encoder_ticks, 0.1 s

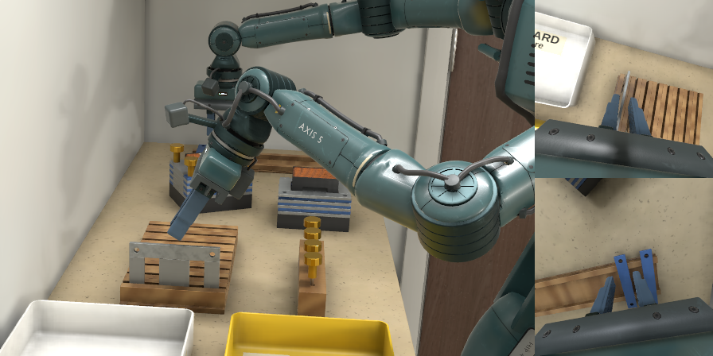R joints 68 64 -79 55 87 -77 -89, 477 -568 49, 0 0 -100, 98 -18 0, 32. L joints 59 15 -62 84 36 -84 47, 590 33 116, 49 -9 -87, -16 -99 0, 17. Torso joints 424. Base. Camera 646 1118 553, -15 -94 -32, -99 14 5
2819,2778,1147,2678,3040,1172,1034,32,2725,2215,1347,3007,2454,1097,2583,17,424,0,0,2048

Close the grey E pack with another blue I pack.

2818,2777,1147,2685,3039,1172,1042,32,2721,2215,1345,3004,2451,1102,2583,17,424,0,0,2048
